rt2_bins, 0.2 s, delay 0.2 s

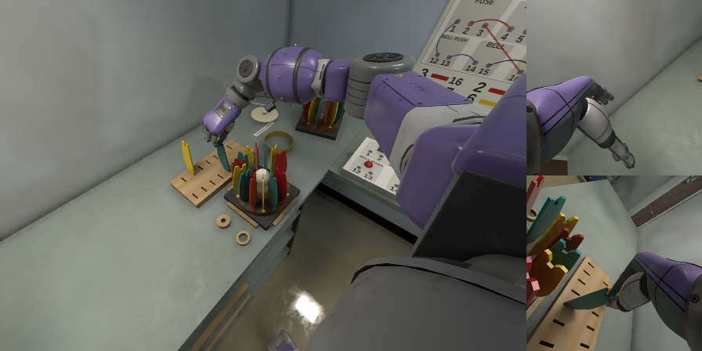R 570 -260 151, 34 7 -94, -9 99 4, 0, tips 15 38 125, 16 56 126, 6 44 74, -10 40 66. L 448 271 412, 0 0 -100, -100 0 0, 96, tips 15 12 123, 21 -106 124, 4 -106 125, -13 -107 122. Base. Head -41 49. Camera 114 -51 557, 49 -42 -76, -65 -76 0

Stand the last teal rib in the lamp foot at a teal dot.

0 128 128 128 128 128 128 255 130 141 122 131 115 121 128 129 126 128 127 126 128 128 128 128 128 128 0 128 128 128 128 128 128 128 128 128 128 128 128 128 128 128 128 128
